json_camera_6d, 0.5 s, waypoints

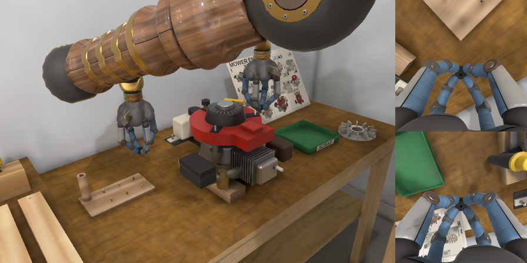R 235 -100 1252, 4 89 44, -89 -16 42, 20, tips 0 -20 178, 19 0 177, 0 20 177, -20 -1 177. L -199 57 1150, 4 89 45, -77 32 -55, 20, tips 0 19 177, 20 1 177, 1 -20 177, -19 -1 177. Base. Camera 1373, -4 -89 -45
{"right": {"position": [0.235, -0.100, 1.252], "rotation": [-0.446, 0.415, -0.793, -0.894, -0.164, 0.417], "gripper": 0.020, "thumb": [0.000, -0.020, 0.178], "index": [0.019, 0.000, 0.177], "middle": [0.000, 0.020, 0.177], "ring": [-0.020, -0.001, 0.177]}, "left": {"position": [-0.199, 0.057, 1.150], "rotation": [0.636, 0.322, -0.701, -0.770, 0.315, -0.554], "gripper": 0.020, "thumb": [0.000, 0.019, 0.177], "index": [0.020, 0.001, 0.177], "middle": [0.001, -0.020, 0.177], "ring": [-0.019, -0.001, 0.177]}, "base": [0.000, 0.000, 0.000]}

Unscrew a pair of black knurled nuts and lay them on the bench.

{"right": {"position": [0.241, -0.022, 1.298], "rotation": [-0.637, 0.372, -0.675, -0.770, -0.258, 0.584], "gripper": 0.005, "thumb": [0.001, 0.004, 0.162], "index": [-0.013, 0.002, 0.154], "middle": [-0.002, -0.014, 0.153], "ring": [0.012, -0.004, 0.155]}, "left": {"position": [-0.197, 0.094, 1.169], "rotation": [0.637, 0.327, -0.698, -0.770, 0.315, -0.556], "gripper": 0.005, "thumb": [-0.001, -0.003, 0.163], "index": [-0.013, 0.003, 0.155], "middle": [0.003, 0.013, 0.155], "ring": [0.013, -0.002, 0.155]}, "base": [0.000, 0.000, 0.000]}
